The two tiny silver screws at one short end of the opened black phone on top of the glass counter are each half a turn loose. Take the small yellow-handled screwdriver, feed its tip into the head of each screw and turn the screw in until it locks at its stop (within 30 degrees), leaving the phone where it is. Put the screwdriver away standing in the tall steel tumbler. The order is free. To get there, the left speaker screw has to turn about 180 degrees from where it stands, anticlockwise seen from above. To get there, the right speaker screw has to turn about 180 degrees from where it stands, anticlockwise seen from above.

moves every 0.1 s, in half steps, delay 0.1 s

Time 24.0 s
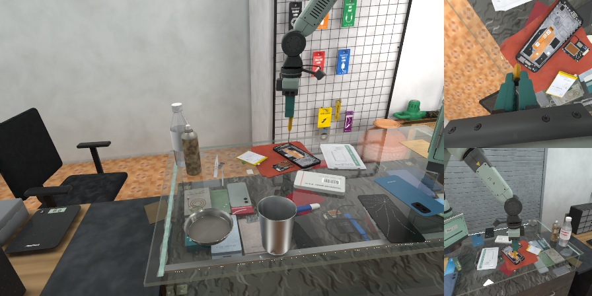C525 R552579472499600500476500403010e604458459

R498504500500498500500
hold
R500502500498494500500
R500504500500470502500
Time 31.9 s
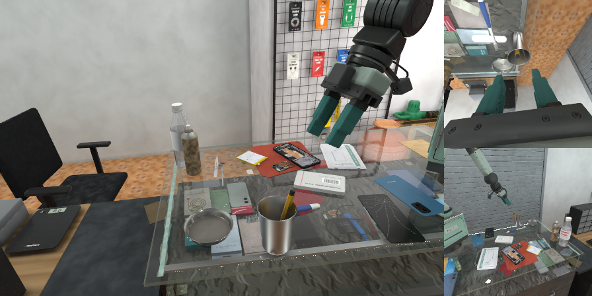C525 R542551365452586484533501405045e613432387

hold
hold
hold
hold
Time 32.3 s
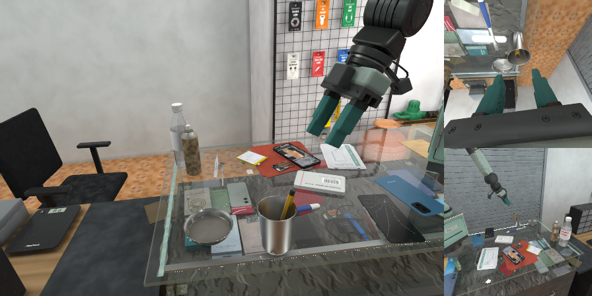C525 R542551365452586484533501405045e613432387

done
